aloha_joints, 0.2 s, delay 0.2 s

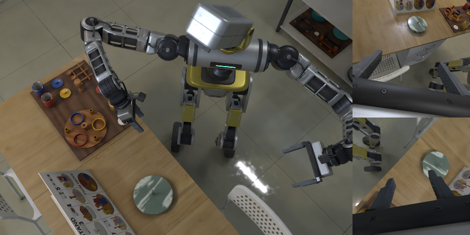R joints 43 99 -31 124 -58 75 -75, 329 -301 326, 16 45 -88, 95 16 26, 66. L joints 59 60 -30 93 -66 89 -42, 467 249 380, 16 -75 -65, -97 -24 3, 110. Torso joints 429. Base. Camera 864 -127 1511, -43 -3 -90, -10 99 2
[1.031, 1.042, -0.528, 1.628, -1.154, 1.557, -0.739, 1.00, 0.753, 1.735, -0.542, 2.169, -1.014, 1.304, -1.308, 0.60, 0.429, 0.000, 0.000, 0.000]

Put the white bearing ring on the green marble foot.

[1.036, 1.040, -0.528, 1.627, -1.153, 1.560, -0.737, 1.00, 0.539, 1.558, -0.403, 2.073, -1.158, 1.415, -1.510, 0.60, 0.428, 0.000, 0.000, 0.000]
